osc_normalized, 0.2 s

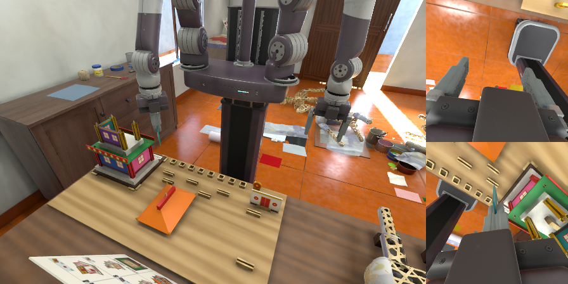R 384 -166 989, 1 1 -100, 71 -71 0, 2. L 165 375 983, 1 1 -100, 0 -100 -1, 94. Base. Camera 893 280 1384, -75 -33 -58, -41 91 1

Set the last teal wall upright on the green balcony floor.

[0.035, -0.230, 0.204, 0.000, 0.003, -0.372, 1.00, 0.000, 0.000, 0.000, 0.000, 0.000, 0.000, -1.00, 0.000, 0.000, 0.000]
